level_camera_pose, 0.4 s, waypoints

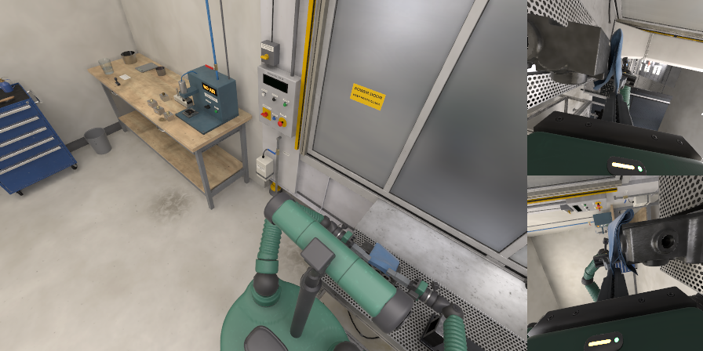R 572 1189 521, -72 9 69, 11 99 -1, 3. L 485 1183 587, 71 12 -69, 7 -99 -10, 2. Base. Camera 1442, -1 72 69, 100 1 0
R643797380428509569511599499003 L621796397571512431507401490002 B500500500

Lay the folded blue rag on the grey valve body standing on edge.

R643801380428509569527595516000 L621801397572512431487406470000
